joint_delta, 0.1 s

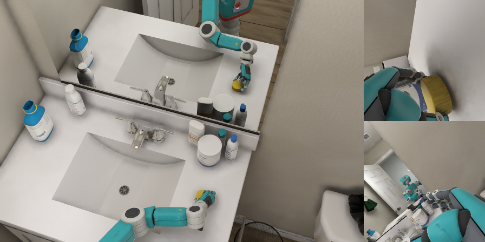R joints 60 42 -11 105 -74 54 -109, 368 -94 1174, -19 98 12, 98 19 2, 63, tips 10 -8 81, 14 69 82, 3 70 83, -8 70 80, -19 69 68. L joints 67 35 -52 78 11 -84 13, 483 258 905, 0 67 -74, -100 1 1, 44, tips 10 -5 82, 16 -58 83, 4 -59 83, -7 -27 38, -14 -27 34. Torso joints 313. Camera 175 -202 2290, 24 48 -84, 89 -45 -1

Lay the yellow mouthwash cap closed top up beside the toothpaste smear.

L495499499498498505504485t501484498i499509500m500508499r500500500l500500500
